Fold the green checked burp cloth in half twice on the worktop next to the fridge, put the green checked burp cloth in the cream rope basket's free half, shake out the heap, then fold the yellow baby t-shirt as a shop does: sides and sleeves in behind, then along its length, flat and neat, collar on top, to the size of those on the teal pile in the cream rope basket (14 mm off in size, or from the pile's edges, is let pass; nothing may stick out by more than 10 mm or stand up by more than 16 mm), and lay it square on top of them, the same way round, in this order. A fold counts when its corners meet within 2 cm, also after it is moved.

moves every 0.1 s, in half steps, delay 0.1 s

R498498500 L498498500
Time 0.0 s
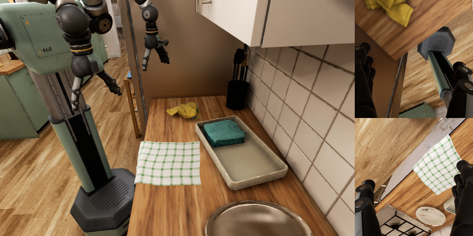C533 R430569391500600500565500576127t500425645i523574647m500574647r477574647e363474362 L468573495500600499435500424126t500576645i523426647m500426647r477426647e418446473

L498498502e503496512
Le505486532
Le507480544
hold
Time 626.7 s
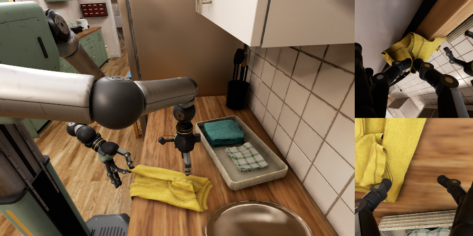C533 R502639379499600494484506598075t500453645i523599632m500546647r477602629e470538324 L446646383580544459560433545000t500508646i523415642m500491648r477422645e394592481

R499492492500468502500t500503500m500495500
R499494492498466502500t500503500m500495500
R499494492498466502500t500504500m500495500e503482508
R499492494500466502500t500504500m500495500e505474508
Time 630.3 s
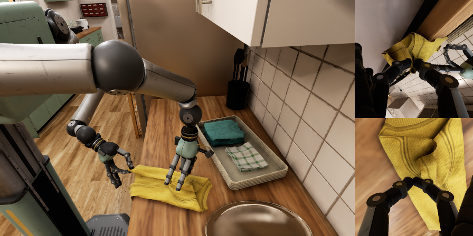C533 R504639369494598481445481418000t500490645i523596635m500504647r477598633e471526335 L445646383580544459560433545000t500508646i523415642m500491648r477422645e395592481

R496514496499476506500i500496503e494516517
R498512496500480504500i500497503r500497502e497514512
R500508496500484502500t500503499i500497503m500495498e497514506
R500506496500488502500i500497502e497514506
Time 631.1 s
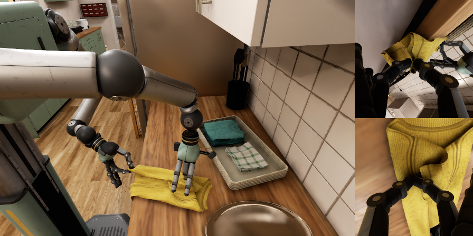C533 R504644368493597479470477407000t500490645i523593637m500504647r477591638e470530337 L446646383580544459560433545000t500508646i523415642m500491648r477422645e395592481

Ri500498501m500487493r500493504
Ri500498501r500493504
Rm500487494r500494503
R498498496r500494503
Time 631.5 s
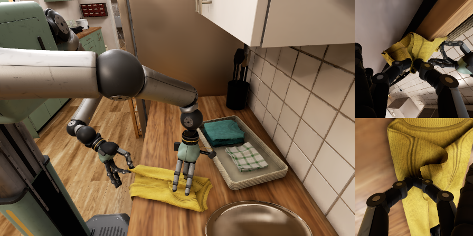C533 R504644368493597479470477407000t500491645i523589640m500503646r477584642e470530338 L446646383580544459560433545000t500508646i523415642m500491648r477422645e395592481

R497498494i500502498
hold
Rr500498501
hold
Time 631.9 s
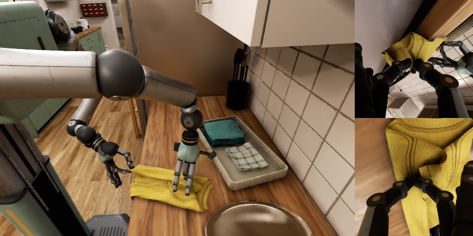C533 R505644368493597479470477407000t500491645i523584643m500503646r477578645e470530337 L446646383580544459560433545000t500508646i523415642m500491648r477422645e395592481

hold
R498502500
R499506506
R499510508
R499512506
R498510502
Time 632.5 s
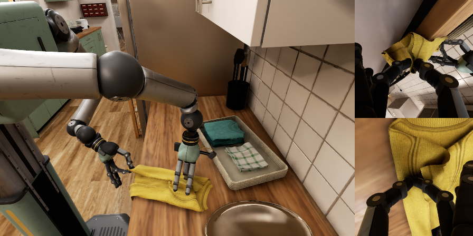C533 R505645369493597479470477407000t500491645i523584643m500503646r477578645e469531339 L446646383580544459560433545000t500508646i523415642m500491648r477422645e395592481

R498508500
R498506498
R498504498
R498502498
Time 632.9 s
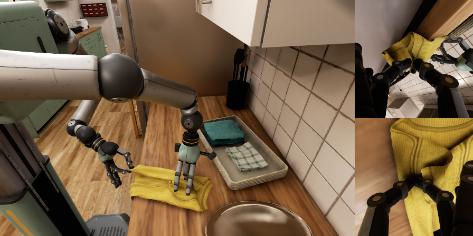C533 R505646370493597478469477408000t500492644i523584643m500504647r477578645e468533341 L445646383580544459559433545000t500508646i523415642m500491648r477422645e395592481

hold
hold
hold
R496500496
R495500492i500505497
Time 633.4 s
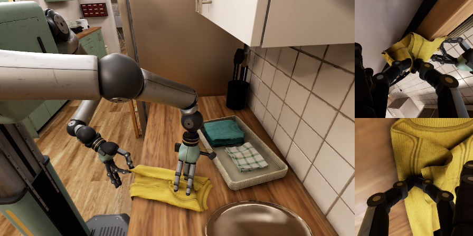C533 R505646370493597478470477407000t500492644i523584643m500504647r477578645e468533341 L446646383580544459559433545000t500508646i523415642m500491648r477422645e395592481

Rt500505498i500508495m500491495r500506497
R495500490502500500500t500502499i500513491m500498498r500516491
R495500490t500496501i500515488m500506500r500518489
R495500490t500499500m500503500r500516489
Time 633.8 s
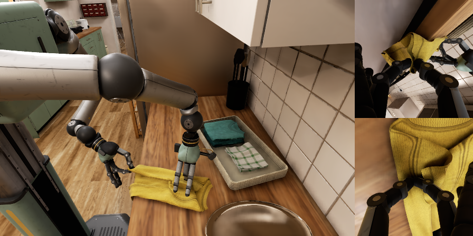C533 R505646369493598479470478407000t500491644i523590639m500505646r477584642e469532339 L446646384580544459560433545000t500508646i523415642m500491648r477422645e395592481

R495498490t500495501m500507500r500512491e501506490
R495500490502500500500t500497500i500507494m500504500
R495500490t500493500i500507494m500508500
R495498490t500494501m500505501
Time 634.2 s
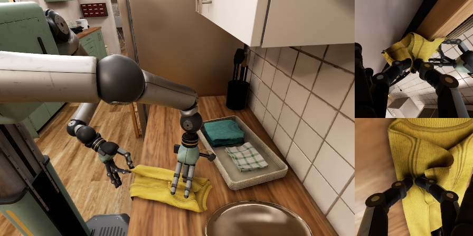C533 R504646368493598480470479407003t500489644i523598634m500510646r477602630e470532336 L446646383580544459560433545000t500508646i523415642m500491648r477422645e395592481

R495498490t500491501i500502498m500508501
R495498492502500500500t500492501
R495500492t500489501m500505500
R497500492t500492501m500501500
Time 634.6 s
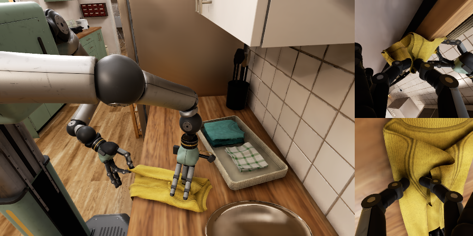C533 R504646366493598481470479407016t500483645i523602629m500517647r477603629e470531333 L446646383580544459560433545000t500508646i523415642m500491648r477422645e395592481

R497498494t500489501m500503500
R497500494502500498500m500502500
R498500496t500488500m500505500
Rt500485500m500508500
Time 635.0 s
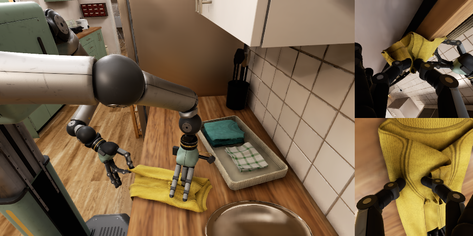C533 R503646365494598481469480407026t500477645i523602629m500520647r477603629e471531331 L446646383580544459560433545000t500508646i523415642m500491648r477422645e395592481

Rt500485500
Rt500487500
hold
Rt500494501m500498500
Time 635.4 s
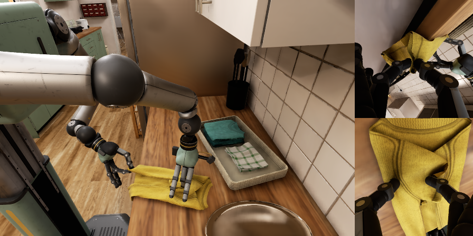C533 R503645365494598482469481407043t500467644i523602629m500527647r477603629e471530330 L446646383580544459559433545000t500508646i523415642m500491648r477422645e395592481

Rt500503500i500498501m500492498r500499501
Rt500508500i500494505m500488497r500496504
Rt500510499i500494505m500487496r500492506
Ri500494505r500492506
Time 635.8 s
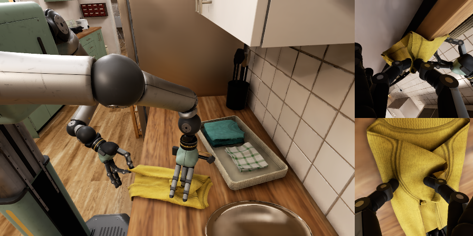C533 R503645365494598482469481407037t500467644i523600631m500521645r477602630e471530330 L446646383580544459560433545000t500508646i523415642m500491648r477422645e395592481

Rt500505500i500494505m500496500r500494505
Ri500493505m500500502r500493504
Ri500493504r500493504
Rt500501501i500496502m500502501r500497502
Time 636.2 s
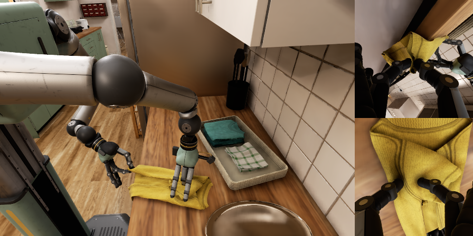C533 R503646365494598482469481407022t500475643i523593637m500513644r477593637e471531330 L446646383580544459560433545000t500508646i523415642m500491648r477422645e395592481

Rr500499500
Rt500500501i500503498m500502501r500503498
R498500498500498500500i500505497r500504497
Rt500499501i500506496r500506496
R498502500498498500500i500506496r500506496
